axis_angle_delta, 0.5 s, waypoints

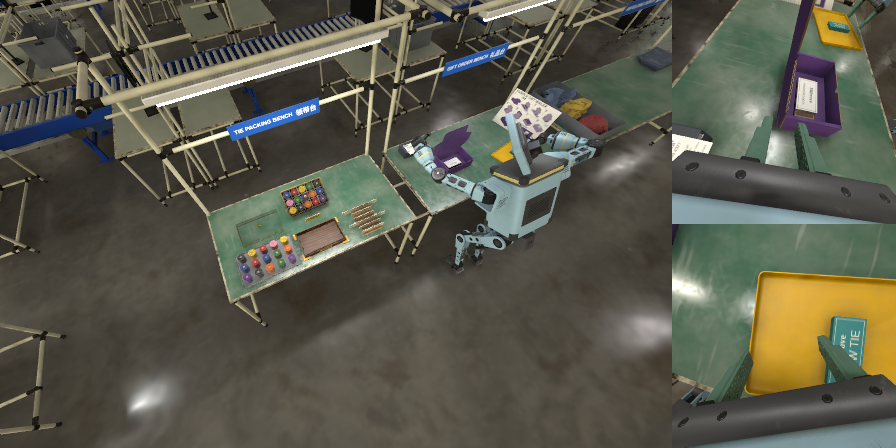R 388 -457 902, 36 21 -91, 49 -87 0, 85. L 665 210 1007, -1 -77 -63, -100 0 2, 30. Base. Camera -491 1517 2548, 48 -19 -85, -43 -90 -4

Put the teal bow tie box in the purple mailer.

right position: -4.5 -11.0 -0.4; rotation: 0.04 -0.03 -1.00 18.3
left position: 0.0 0.0 -0.1; rotation: 0.40 0.92 0.04 0.1
base: 0.0 0.0 0.0
